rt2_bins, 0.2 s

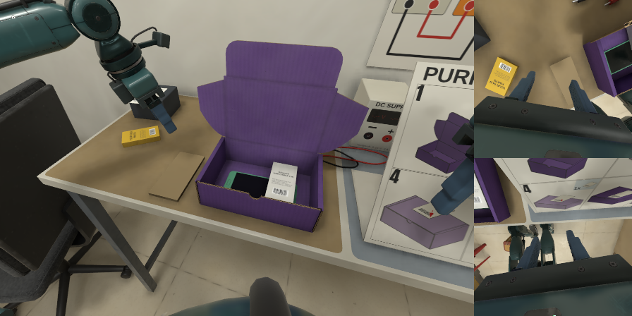R 295 -246 161, 0 0 -100, 0 -100 0, 50. L 503 222 118, 21 -21 -96, -73 -68 -1, 66. Base. Head 7 41. Camera 113 10 365, 75 9 -66, 12 -99 0

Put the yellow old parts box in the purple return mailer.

0 128 128 128 128 128 128 139 147 164 124 129 131 104 103 128 128 128 128 128
